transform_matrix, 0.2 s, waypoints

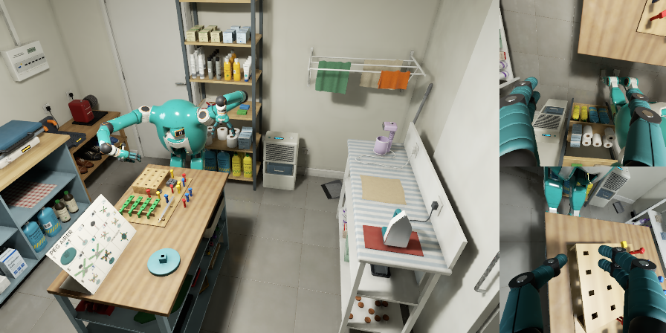R 492 -166 986, -52 46 -72, 17 88 44, 46, tips 0 -32 145, 12 31 146, -12 31 147. L 321 421 1130, 0 0 -100, 0 -100 0, 126, tips 0 75 145, 12 -74 147, -12 -74 147. Base. Camera 2187 829 2201, -81 -10 -58, -11 99 -2
right matrix: -0.835 0.169 -0.523 0.492 -0.108 0.883 0.458 -0.166 0.539 0.439 -0.719 0.986; gripper: 0.046; thumb: 0.000 -0.032 0.145; index: 0.012 0.031 0.146; middle: -0.012 0.031 0.147
left matrix: 1.000 -0.001 0.003 0.321 -0.001 -1.000 -0.001 0.421 0.003 0.001 -1.000 1.130; gripper: 0.126; thumb: 0.000 0.075 0.145; index: 0.012 -0.074 0.147; middle: -0.012 -0.074 0.147
base: 0.000 0.000 0.000

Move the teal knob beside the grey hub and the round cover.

right matrix: -0.752 0.373 -0.544 0.497 -0.008 0.820 0.573 -0.175 0.659 0.435 -0.613 0.981; thumb: 0.000 -0.033 0.145
left matrix: 1.000 -0.001 0.002 0.320 -0.001 -1.000 -0.001 0.420 0.002 0.001 -1.000 1.130
